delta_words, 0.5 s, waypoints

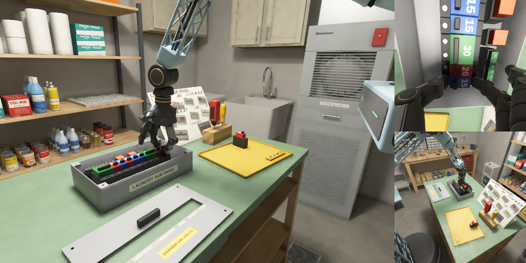R -136 330 823, -7 99 8, -74 -10 66, 38, tips 0 -31 175, 30 95 176, 0 30 177, -30 94 177. Camera 424, 0 31 95, 100 -1 0

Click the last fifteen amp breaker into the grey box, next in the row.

R up 8 tipaway 0 open 13t500492500i500515491m500508499r500516492
